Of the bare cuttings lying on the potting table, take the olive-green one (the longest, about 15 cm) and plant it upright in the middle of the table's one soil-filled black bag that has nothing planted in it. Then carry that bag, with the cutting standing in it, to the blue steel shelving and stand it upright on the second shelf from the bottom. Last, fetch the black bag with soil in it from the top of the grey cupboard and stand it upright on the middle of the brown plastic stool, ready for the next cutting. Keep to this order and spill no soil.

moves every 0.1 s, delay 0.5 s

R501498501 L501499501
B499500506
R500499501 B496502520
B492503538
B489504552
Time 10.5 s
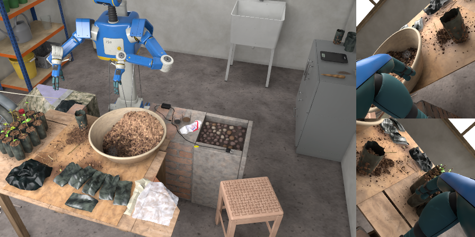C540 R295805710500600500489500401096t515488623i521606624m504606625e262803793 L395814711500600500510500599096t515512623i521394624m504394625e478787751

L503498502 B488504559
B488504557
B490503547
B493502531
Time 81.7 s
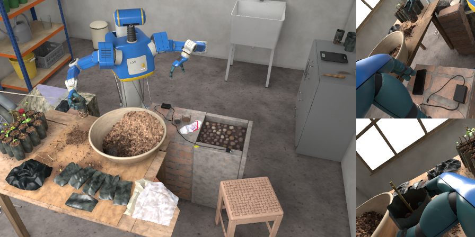C540 R335822676581526447445501416061t514511625i521590627m504584626e298822802 L498805747500600501580500560096t515512623i521394624m504394625e546792828

B436517463
B437517463
B439517464
B442516466
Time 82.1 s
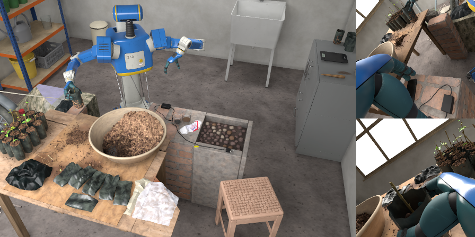C540 R320821704576526441438500421061t514511625i521590627m504584626e294822829 L488805762500600501585500553096t515512623i521394624m504394625e543792836

B449514471
B458511476
B467508481
B478505487
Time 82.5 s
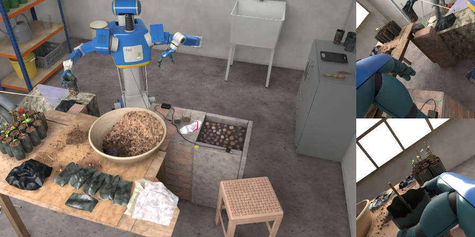C540 R303821742569526433430500428061t514511625i521590627m504584626e291822869 L476804781500600500590500544096t515512623i521394624m504394625e539792849

B489502493
B493499494
B485495487
B471491476
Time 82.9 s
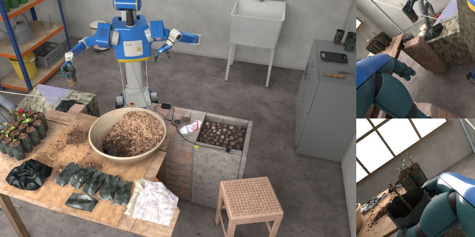C540 R293821773563526427424500435061t514511625i521590627m504584626e292822902 L469804797500600500593500536096t515512623i521394624m504394625e537792859

R497497506 B458487466
B448485459
Rt501507499i500499500m501492499 B444484455
B443484454
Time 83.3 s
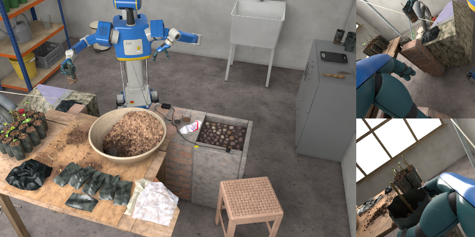C540 R290821780561526425423500437061t514511625i521590627m504584626e292822912 L467805800500600501594500534096t515512623i521394624m504394625e536792862

B448486458
B457488465
Rt501508500i500499500m500491499 B469491474
B482494485
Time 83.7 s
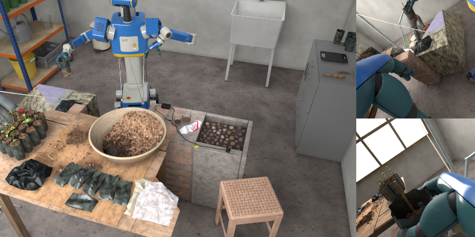C540 R270821811553526419416500445060t514512625i521590627m504584626e287822938 L448804812500600500597500523096t515512623i521394624m504394625e526792865

Ri500498500 B494496492
Rt501508499i500498499m501492498 B498490488
B496479477
B493468464
